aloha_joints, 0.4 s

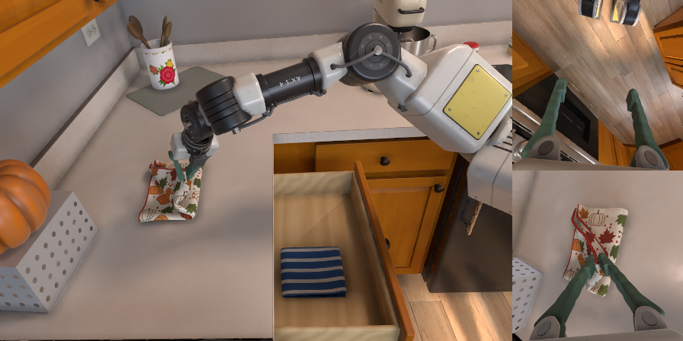R joints 6 138 -7 62 -61 24 23, 557 -877 999, 3 -55 -84, -93 30 -23, 4. L joints 163 1 -96 112 -71 29 -155, 433 -19 903, 0 0 -100, 0 100 0, 124. Torso joints 230. Camera 895 -177 1561, -50 -61 -61, -73 68 -8
[2.848, 0.011, -1.682, 1.957, -1.233, 0.508, -2.711, 1.00, 0.096, 2.414, -0.116, 1.081, -1.060, 0.413, 0.396, 0.03, 0.230]

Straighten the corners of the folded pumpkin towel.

[2.849, 0.011, -1.681, 1.958, -1.233, 0.510, -2.711, 1.00, -0.208, 2.506, -0.083, 0.772, -0.940, 0.521, 0.185, 0.03, 0.229]
